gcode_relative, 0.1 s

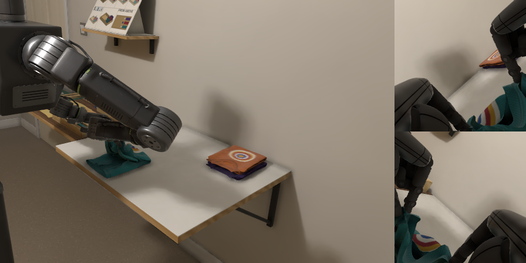R 367 -48 889, 37 27 -89, 86 28 44, 0, tips 13 29 105, 14 42 105, 5 38 53, -9 36 47, -18 36 43. L 370 52 890, 37 -27 -89, -86 28 -43, 0, tips 13 -32 105, 14 -44 106, 5 -38 53, -9 -36 47, -18 -35 43. Base. Camera -277 -1027 1385, 69 63 -35, 70 -72 7

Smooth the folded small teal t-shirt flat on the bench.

T1 G91 G1 X-0.8 Y-0.4 Z-0.7
T2 G91 G1 X-1.1 Y0.3 Z-0.8 A0.1 B-0.3 C0.0 S0.0
